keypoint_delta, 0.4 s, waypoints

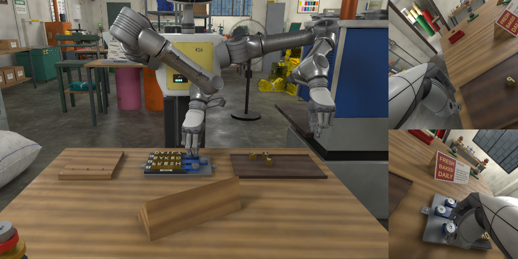R 5 435 976, -1 100 -2, -33 -2 -94, 30, tips 15 28 134, 25 74 135, 7 74 136, -11 44 71. L 419 346 948, -1 100 0, -6 0 100, 14, tips 15 -29 134, 16 -73 136, 7 -47 80, -11 -43 71. Base. Camera 478, 0 34 94, 100 0 0

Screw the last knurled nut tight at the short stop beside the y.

R497500500460500495548500506t500501500m500500500r500500500 L499500500501500500501500500t500500500i500500500m500500500r500500500 B500500500
